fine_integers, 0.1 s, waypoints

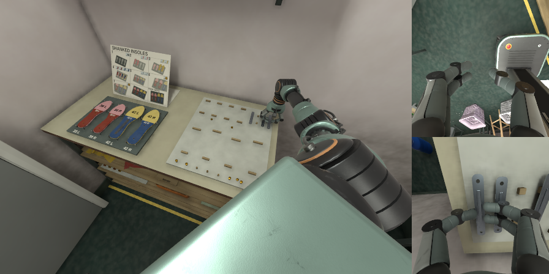R 399 -707 856, 0 0 -100, 83 56 0, 10, tips 0 -14 129, 12 13 130, -12 13 130. L 207 290 774, -3 13 -99, -11 -99 -12, 30, tips 0 24 145, 12 -23 147, -12 -23 147. Base. Head -36 52. Camera 112 -46 1512, 50 -36 -79, -59 -81 0
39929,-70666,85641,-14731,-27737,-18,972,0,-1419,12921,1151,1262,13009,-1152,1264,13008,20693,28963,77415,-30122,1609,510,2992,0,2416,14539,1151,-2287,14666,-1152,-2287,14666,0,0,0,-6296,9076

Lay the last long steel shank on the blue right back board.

39928,-70703,85834,-14734,-27727,-8,0,0,-1144,12896,1152,1074,12900,-1152,1076,12900,20679,28957,77425,-30160,1524,514,2997,0,2368,14490,1152,-2331,14620,-1152,-2331,14620,-12,5,-1,-6288,9077
